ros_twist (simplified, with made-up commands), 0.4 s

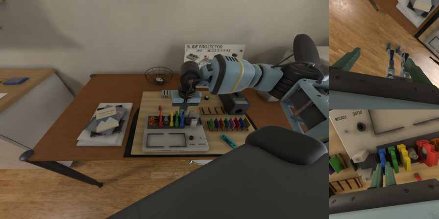R 460 -254 117, 0 0 -100, 40 92 0, 7. L 397 303 401, 0 0 -100, 0 -100 0, 110. Base. Head -24 47. Camera 180 -33 520, 62 -28 -73, -41 -91 0

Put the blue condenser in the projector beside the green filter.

right_twist: {linear: {x: 0.001, y: -0.001, z: 0.001}, angular: {x: 0.01, y: 0.01, z: 0.00}}
right_gripper: {position: 0.022}
left_twist: {linear: {x: 0.000, y: 0.000, z: 0.000}, angular: {x: 0.00, y: 0.00, z: 0.00}}
left_gripper: {position: 0.110}
cmd_vel: {linear: {x: 0.000, y: 0.000}, angular: {z: 0.000}}
head: {pan: 0.00, tilt: 0.00}
